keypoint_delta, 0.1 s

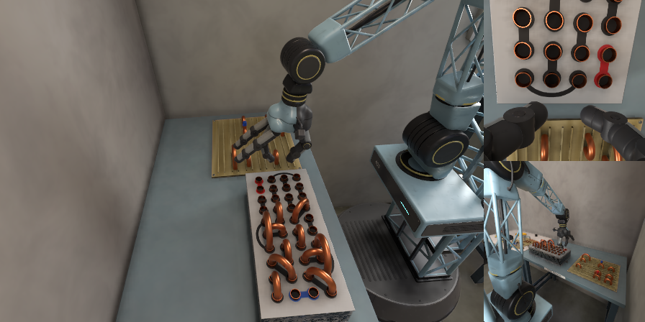R 89 535 621, -13 99 -3, -99 -13 -8, 33, tips 0 -29 176, 30 125 157, 0 27 178, -30 124 157. Base. Camera 694, -3 66 75, 100 5 0

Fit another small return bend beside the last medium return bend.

R502507555504501501495500501t500500500i500499501m500500500r500499501 B500500500
